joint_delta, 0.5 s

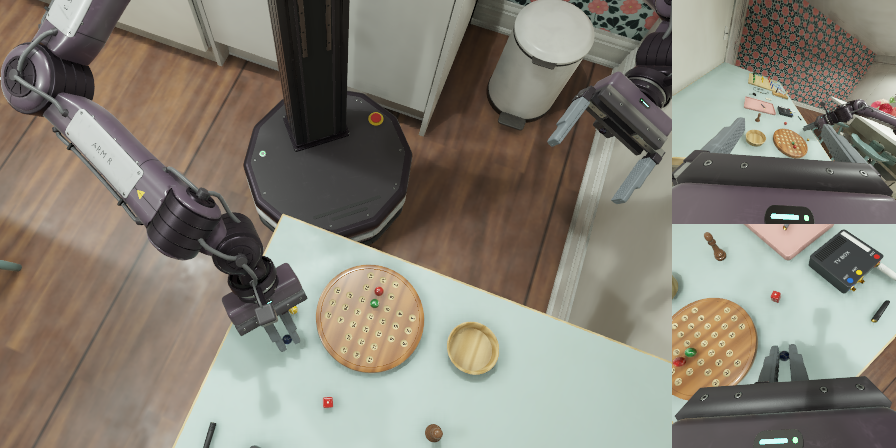R joints 35 53 -45 95 -49 -34 -94, 596 -261 46, 55 11 -83, 19 -98 0, 13. L joints 5 43 8 104 -56 21 -121, 546 203 252, 53 -84 -9, -79 -53 31, 110. Torso joints 779. Camera 744 -227 916, -33 11 -94, 33 94 0

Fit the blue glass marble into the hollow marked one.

R578381472512406424554487
